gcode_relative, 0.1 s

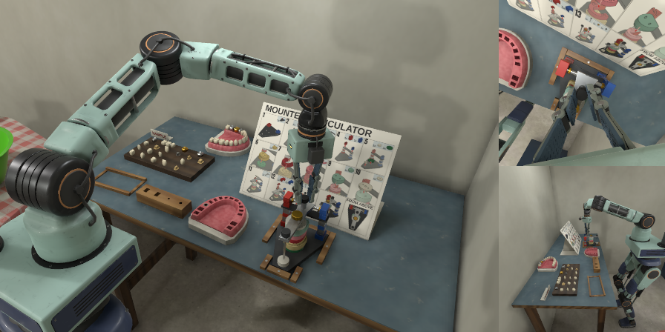R 455 -336 995, 1 -1 -100, 65 -76 1, 20. Base. Camera -273 -560 1586, 73 39 -56, 47 -88 1

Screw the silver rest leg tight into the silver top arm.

G91 G1 X0.5 Y-0.1 Z0.3 A-0.1 B-0.2 C-13.0 S16.6
